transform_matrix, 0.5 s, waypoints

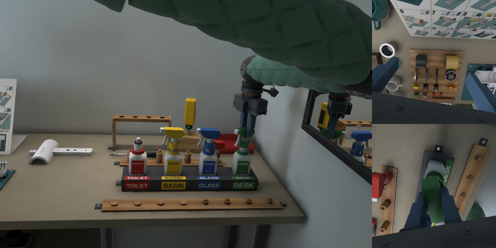R 738 -620 1003, 0 -1 -100, -80 -60 0, 23. L 717 568 1108, 0 0 -100, 0 -100 0, 110. Base. Camera -257 -467 1383, 93 5 -35, 8 -99 7
right matrix: 0.603 -0.798 0.000 0.738 -0.798 -0.603 -0.006 -0.620 0.004 0.004 -1.000 1.003; gripper: 0.023
left matrix: 1.000 -0.001 -0.003 0.717 -0.001 -1.000 -0.001 0.568 -0.003 0.001 -1.000 1.108; gripper: 0.110
base: 0.000 0.000 0.000

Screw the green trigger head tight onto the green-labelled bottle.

right matrix: 0.361 -0.933 0.000 0.738 -0.933 -0.361 0.000 -0.620 0.000 0.000 -1.000 1.005; gripper: 0.040
